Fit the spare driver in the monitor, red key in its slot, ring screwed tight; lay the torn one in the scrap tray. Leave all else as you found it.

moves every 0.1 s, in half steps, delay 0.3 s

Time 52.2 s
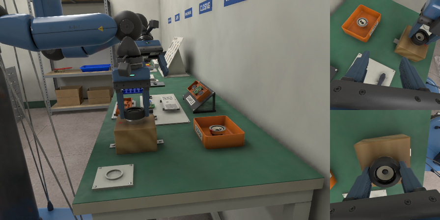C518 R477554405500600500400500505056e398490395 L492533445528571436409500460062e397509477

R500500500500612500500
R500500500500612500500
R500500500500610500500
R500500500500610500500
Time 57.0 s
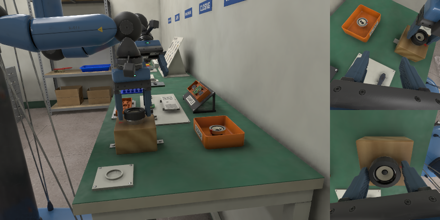C518 R477555405500600500412500452066e398490395 L492533445528571436409500460062e397509477

R500500500500414500500
R500500500500438500500
R500500500500468500500
R500500500500490500500
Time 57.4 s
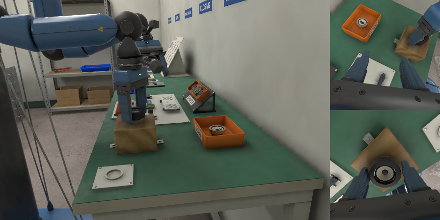C518 R477555405500600500474500404066e398489395 L492533445528571436409500460062e397509477

hold
R498498500500500500476
hold
R500500500
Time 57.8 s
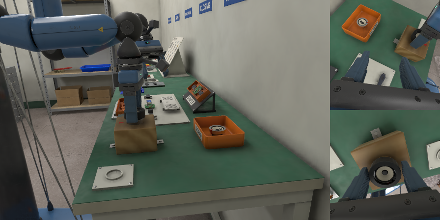C518 R477555405500600500495500400066e398489395 L492533445528571436409500460062e397509477

hold
hold
hold
R500500500500532500500
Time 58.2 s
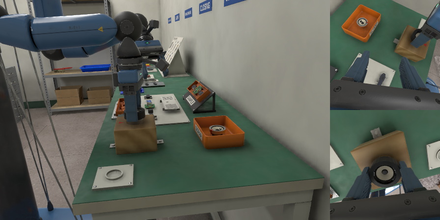C518 R477555405500600500495500400056e398489395 L492533445528571436409500460062e397509477

R500500500500568500500
R500500500500590500500
R500500500500602500500
R500500500500608500500
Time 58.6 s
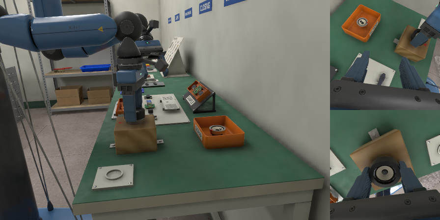C518 R477555405500600500470500405056e398490395 L492533445528571436409500460062e397509477

R500500500500610500500
R500500500500610500500
R500500498500610500500
R500500498500610500500
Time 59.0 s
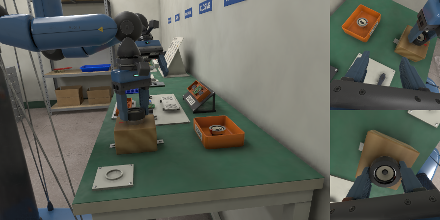C518 R477555405500600500411500455056e398489395 L492533445528571436409500460062e397509477

R500500498500610500500
R498500500500610500500
R498500500500612500500
R498500500500610500500
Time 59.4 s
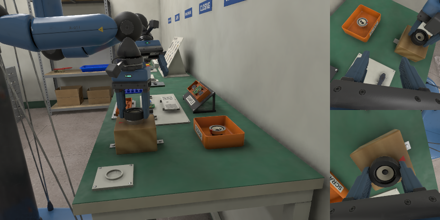C518 R477555405500600500406500535056e398489395 L492533445528571436409500460062e397509477

R498500500500610500500
R498500500500610500500
R498500500500610500500
R498500500500610500500
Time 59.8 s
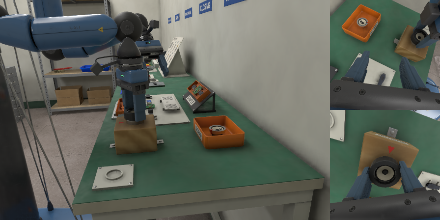C518 R477555405500600500473500596056e398490395 L492533445528571436409500460062e397509477

R498500500500610500500
R498500500500610500500
R498500500500610500500
R498500500500612500500
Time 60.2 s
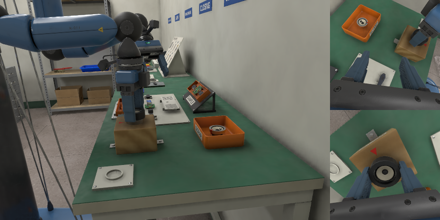C518 R477555405500600500553500585056e398490395 L492533445528571436409500460062e397509477

R498500500500612500500
R498500501500610500500
R500500502500610500500
R500500502500610500500
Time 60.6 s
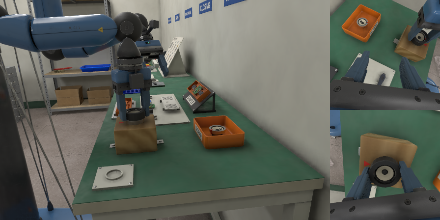C518 R477555405500600500596500527056e398490395 L492533445528571436409500460062e397509477

R500500500500610500500
R500500500500610500500
R500500500500606500500
R500500500500584500500
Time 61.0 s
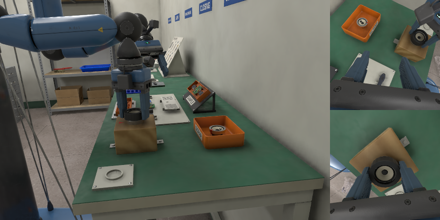C518 R477555405500600500585500447056e398489395 L492533445528571436409500460062e397509477

R500500500500560500510
R500500500500534500500
R500500500500508500500
R500500500500468500500
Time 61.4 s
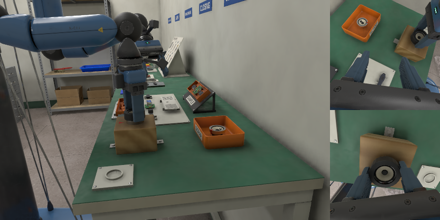C518 R477555405500600500536500407056e398489395 L492533445528571436409500460062e397509477

R500500500500434500500
R500500500500410500500
R500500500500396500500
R500500500500390500500
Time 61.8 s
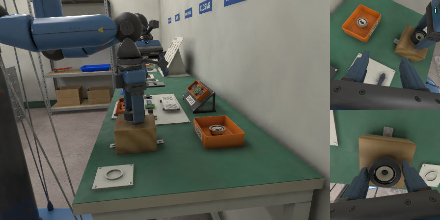C518 R477555405500600500554500416066e398489395 L492533445528571436409500460062e397509477

R500500500500390500500
R500498500500390500500
R498498500500390500500
R498500500500390500500
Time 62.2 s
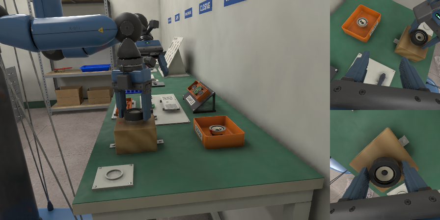C518 R477555405500600500598500480066e398490395 L492533445528571436409500460062e397509477

R500500500500390500500
R500500500500390500500
R500498500500394500500
R500498500500412500500
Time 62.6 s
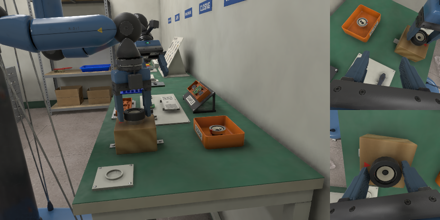C518 R477555405500600500580500559066e397490395 L492533445528571436409500460062e397509477

R500500500500438500476
R500500500500470500500
hold
R500498500500504500500
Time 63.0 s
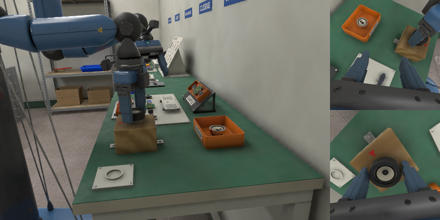C518 R477555405500600500527500596066e397490395 L492533445528571436409500460062e397509477

R500500500500510500500
R500500500500528500500
R500500500500554502500
R500500500500580502500
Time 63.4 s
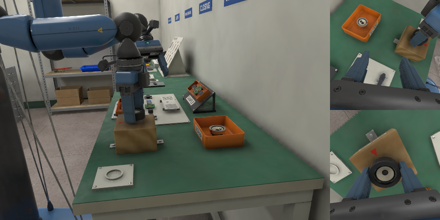C518 R477555405500600501527499596057e397490395 L492533445528571436409500460062e397509477

R500500500500600500500
R500500500500608500500
R500500500500610502500
R500500500500610502500
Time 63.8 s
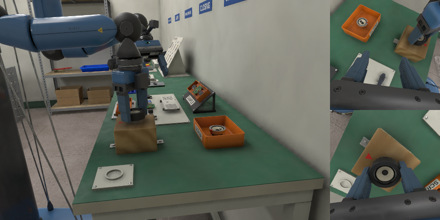C518 R477555405500600500575499567056e398490395 L492533445528571436409500460062e397509477

R500500500500606500500
R500500500500582500500
R500500500500558500500
R500498500500534500500
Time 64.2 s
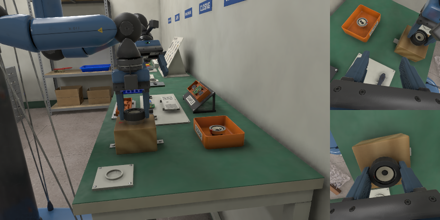C518 R477555405500600500599500486057e398490395 L492533445528571436409500460062e397509477

R500498500500520500500
hold
hold
R500498502500520498500
